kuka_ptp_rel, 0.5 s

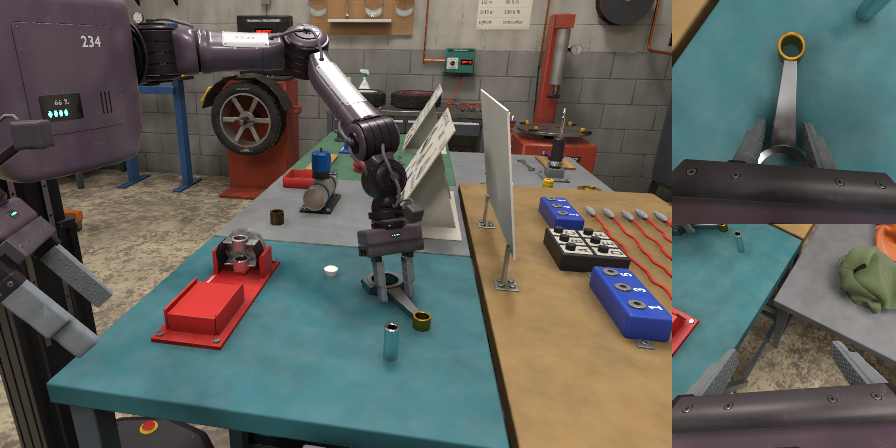R joints 1 72 11 129 -72 -8 -107, 462 -263 201, 51 35 -79, 72 -68 16, 110. L joints 94 42 -124 81 -39 8 -90, 598 231 16, 25 -23 -94, -68 -73 0, 43. Torso joints 740. Base. Camera 838 -504 438, -42 84 -35, 89 45 1

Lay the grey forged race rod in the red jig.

R: PTP_REL {A1 -0.22, A2 -0.07, A3 0.27, A4 0.09, A5 -0.07, A6 -0.01, A7 0.00}
L: PTP_REL {A1 0.69, A2 0.87, A3 0.35, A4 1.04, A5 -0.44, A6 -0.09, A7 0.45}
L: GRIP(12.1)
